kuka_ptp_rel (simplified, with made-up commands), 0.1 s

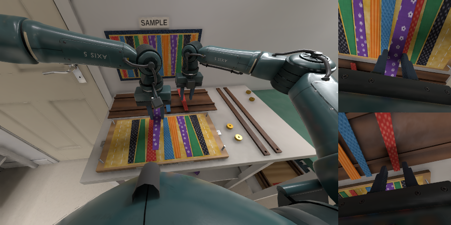R joints 95 30 -94 78 -86 89 -130, 544 -159 72, 0 0 -100, -3 -100 0, 34. L joints 115 13 -110 98 -67 72 71, 411 -8 98, 0 -4 -100, 11 99 -4, 30. Torso joints 333. Base. Head -8 45. Camera 110 -12 414, 70 -10 -71, -14 -99 0

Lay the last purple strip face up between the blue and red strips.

L: PTP_REL {A1 -0.61, A2 -0.46, A3 -0.58, A4 0.00, A5 -0.84, A6 -0.68, A7 0.69}
L: GRIP(26.6)
